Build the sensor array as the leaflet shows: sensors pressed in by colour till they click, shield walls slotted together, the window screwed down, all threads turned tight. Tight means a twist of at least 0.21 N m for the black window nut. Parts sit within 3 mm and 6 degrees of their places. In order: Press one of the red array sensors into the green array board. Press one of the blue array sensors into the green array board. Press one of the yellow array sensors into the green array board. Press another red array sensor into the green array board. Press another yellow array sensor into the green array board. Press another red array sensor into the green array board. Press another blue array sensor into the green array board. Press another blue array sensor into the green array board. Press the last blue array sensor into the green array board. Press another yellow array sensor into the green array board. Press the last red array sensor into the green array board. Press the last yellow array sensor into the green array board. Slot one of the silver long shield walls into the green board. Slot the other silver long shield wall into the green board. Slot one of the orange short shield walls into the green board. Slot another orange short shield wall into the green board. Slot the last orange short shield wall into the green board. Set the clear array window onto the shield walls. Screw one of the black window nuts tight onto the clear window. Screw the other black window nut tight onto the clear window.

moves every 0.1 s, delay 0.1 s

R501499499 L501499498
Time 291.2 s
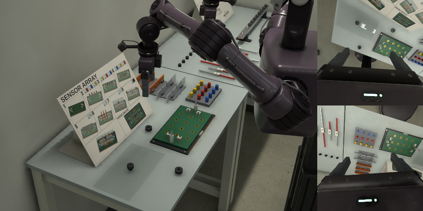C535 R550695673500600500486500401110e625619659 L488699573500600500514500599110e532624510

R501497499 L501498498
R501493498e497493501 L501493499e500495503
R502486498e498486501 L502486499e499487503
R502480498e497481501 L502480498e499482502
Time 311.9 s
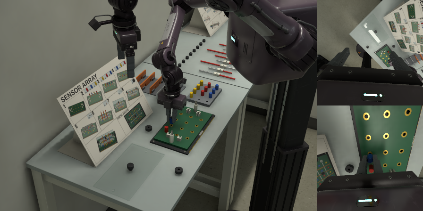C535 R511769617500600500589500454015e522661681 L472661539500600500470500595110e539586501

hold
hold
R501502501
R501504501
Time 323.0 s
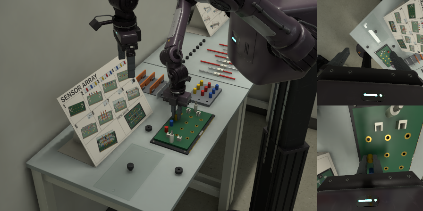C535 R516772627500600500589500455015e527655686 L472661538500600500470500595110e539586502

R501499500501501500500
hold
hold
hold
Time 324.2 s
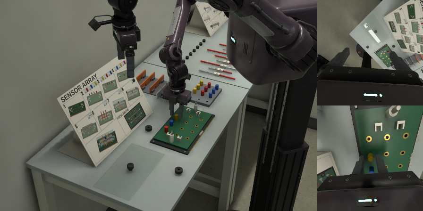C535 R517767629500600500590500456031e529651688 L472661538500600500470500595110e539586501

R523481532500483500500
R528489540500479500500
R530496543500477500500
R530499544500476501500
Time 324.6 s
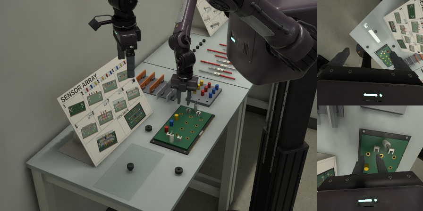C535 R528762645500600501599500484031e538634694 L472661539500600500470500595110e539586501

R530500543499477500500
R530500543500477500500
R530500543500476500500
R529501543500477500500
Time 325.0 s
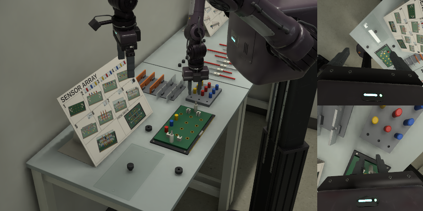C535 R540762665500600500598500520031e543622694 L472661538500600500470500595110e539586501

R527503539500479501500
R519508527500485501500
R511511514500492500500
R505507505
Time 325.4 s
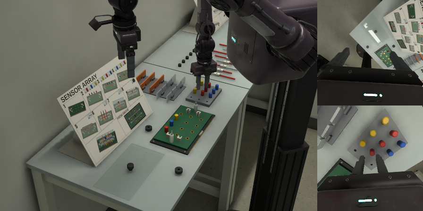C535 R548766677500600500591500541031e542622694 L472661539500600500470500595110e539586501

hold
hold
hold
R502507499
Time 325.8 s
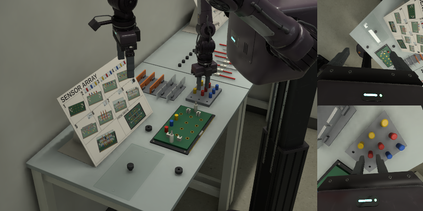C535 R549766678500600500591500542031e542623694 L472661538500600500470500595110e539586501

R502514500
R501515500500499500500
R501512499
R501507498
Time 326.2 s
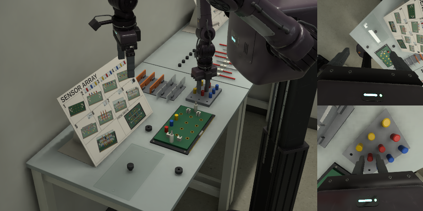C535 R549772678500600500591500542031e540629695 L472661539500600500470500595110e539586501

hold
hold
hold
R501499500500500500470
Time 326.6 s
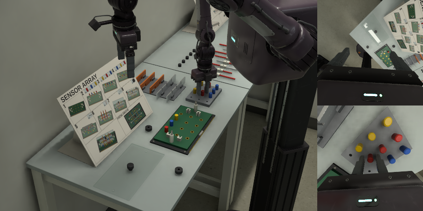C535 R549773677500600500591500542031e540630695 L472661538500600500470500595110e539586501

hold
hold
hold
hold
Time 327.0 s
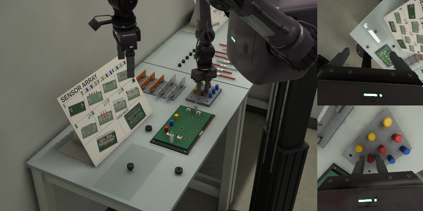C535 R549773678500600500591500542019e540630695 L472661538500600500470500595110e539586501

hold
hold
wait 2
R501494500
R500487498500501500500
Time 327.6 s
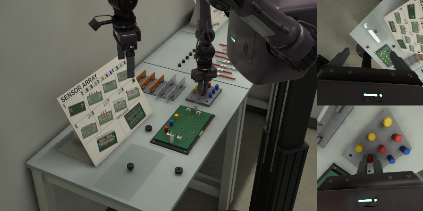C535 R549773678500600500591500542015e541629695 L472661538500600500470500595110e539586501

R495482489500507500500
R487481479500514500500
R480487468500521500500
R474495460500526500500
